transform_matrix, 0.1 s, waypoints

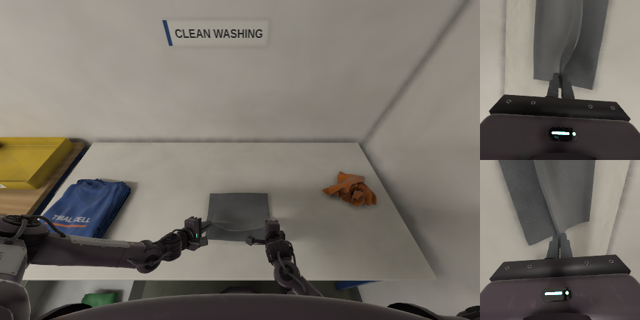R 413 -121 867, 67 0 -75, 75 0 67, 3. L 422 138 868, 61 -43 -67, -74 0 -67, 5. Base. Head 0 50. Camera 131 1 1646, 64 0 -77, 0 -100 0
right matrix: 0.001 0.746 0.666 0.413 1.000 -0.001 0.000 -0.121 0.000 0.666 -0.746 0.867; gripper: 0.003
left matrix: -0.285 -0.742 0.607 0.422 -0.905 -0.001 -0.425 0.138 0.316 -0.670 -0.672 0.868; gripper: 0.005
base: 0.000 0.000 0.000
head: -0.001 0.872

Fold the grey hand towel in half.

right matrix: 0.001 0.746 0.666 0.401 1.000 -0.001 -0.001 -0.121 0.000 0.666 -0.746 0.852; gripper: 0.005
left matrix: -0.283 -0.745 0.604 0.414 -0.905 -0.001 -0.425 0.138 0.317 -0.667 -0.674 0.858; gripper: 0.007
base: -0.001 0.000 0.000
